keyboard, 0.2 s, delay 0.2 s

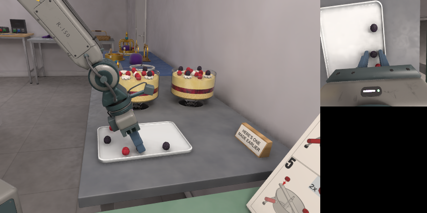R -44 335 550, 38 92 10, 26 0 -97, 30. Base. Camera 360, 2 37 93, 100 -4 0

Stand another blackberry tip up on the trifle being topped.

-
